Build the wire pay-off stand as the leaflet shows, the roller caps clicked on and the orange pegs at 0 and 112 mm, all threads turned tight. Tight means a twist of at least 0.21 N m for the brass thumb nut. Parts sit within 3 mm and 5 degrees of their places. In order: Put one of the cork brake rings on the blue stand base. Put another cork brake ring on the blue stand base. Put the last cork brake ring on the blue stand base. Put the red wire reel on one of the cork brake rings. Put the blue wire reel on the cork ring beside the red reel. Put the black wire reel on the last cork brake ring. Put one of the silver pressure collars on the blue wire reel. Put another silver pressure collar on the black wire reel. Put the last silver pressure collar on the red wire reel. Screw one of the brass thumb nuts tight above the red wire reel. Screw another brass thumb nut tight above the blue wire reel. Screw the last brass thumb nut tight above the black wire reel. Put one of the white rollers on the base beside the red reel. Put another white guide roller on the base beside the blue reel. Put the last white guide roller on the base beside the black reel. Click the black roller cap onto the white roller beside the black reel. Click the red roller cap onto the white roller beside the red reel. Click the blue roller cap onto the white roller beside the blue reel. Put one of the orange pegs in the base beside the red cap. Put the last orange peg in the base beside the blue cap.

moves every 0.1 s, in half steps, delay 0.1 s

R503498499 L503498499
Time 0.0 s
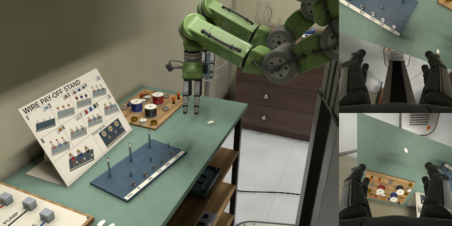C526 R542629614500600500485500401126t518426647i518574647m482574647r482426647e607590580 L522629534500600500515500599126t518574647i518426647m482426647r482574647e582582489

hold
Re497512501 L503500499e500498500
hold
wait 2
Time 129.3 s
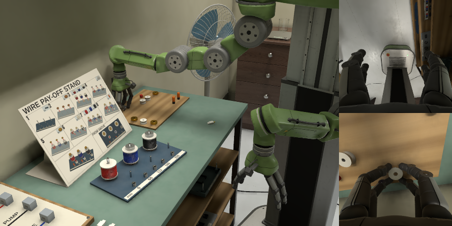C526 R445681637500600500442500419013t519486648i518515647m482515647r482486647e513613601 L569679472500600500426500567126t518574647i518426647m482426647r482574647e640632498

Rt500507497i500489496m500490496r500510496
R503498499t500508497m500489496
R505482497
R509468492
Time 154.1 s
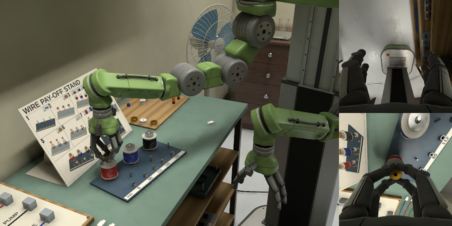C526 R449662503500600500597500478000t520495645i518508646m482506645r482494646e518610537 L569679472500600500426500567126t518574647i518426647m482426647r482574647e640632498

hold
hold
R504500501500544500500t499507496i500488494m500488494r500513494
R504500501498590499500t499508496i500487494m500486494r500514493
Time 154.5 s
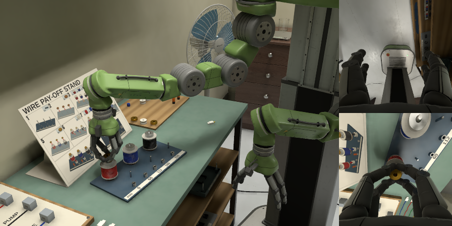C526 R449663502499600500597501474000t520495645i518508645m482506645r482494646e518610537 L569679472500600500426500567126t518574647i518426647m482426647r482574647e640632498

R504500501498608499500m500486493
R504500501501610498500i500487494
R504500501501610498500e497488497
R506500502500608500500
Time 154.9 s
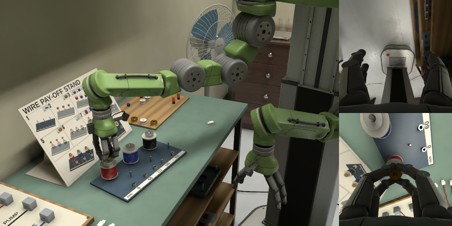C526 R449663502500600500549500413000t520495645i518508645m482506645r482494646e518606538 L569679472500600500426500567126t518574647i518426647m482426647r482574647e640632498

R506500502500608500500e502500501
R506500502500608500500e499504497
R506500502500608500500
R506500500500608500500e500500500
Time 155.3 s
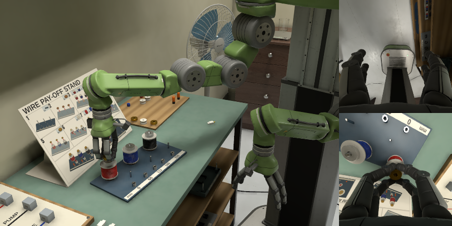C526 R449663503500600500461500408000t520495645i518508645m482506645r482494645e518605538 L569679472500600500426500567126t518574647i518426647m482426647r482574647e640632498

R506500500500608500500e499504497 Le498494499
R504500499500608500500e499504497
R504500499500610500500e497500497
R504500499500610500500e501502498
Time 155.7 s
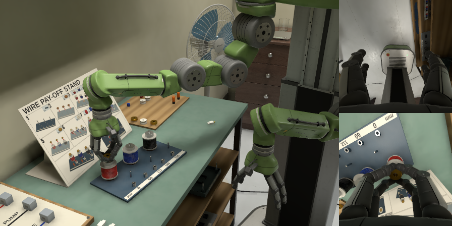C526 R449663503500600500410500456000t520495645i518508645m482506645r482494645e518605538 L569679472500600500426500567126t518574647i518426647m482426647r482574647e640632498

R504500499500608500500e498502499
R504500499500608500500e500502500
R504500499500608500500e498500499
R504500499500610500500e500500500
